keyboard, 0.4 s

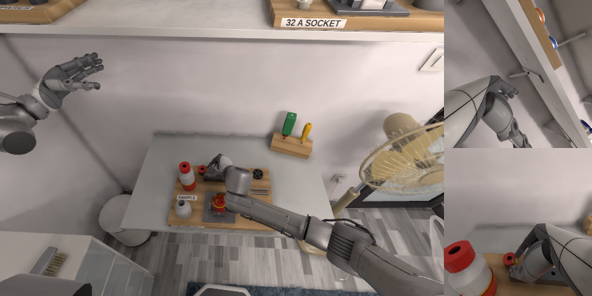R -56 718 475, -62 78 14, 23 0 97, 9, tips 16 33 134, 16 69 136, 7 47 80, -11 43 71. L -333 278 492, 94 -10 33, 33 3 -94, 104, tips 9 10 133, 25 -112 135, 7 -113 135, -11 -113 131. Camera 818, 0 77 64, 100 0 0

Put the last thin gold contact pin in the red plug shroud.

R> a2 f4 x1 index 0 -1 0
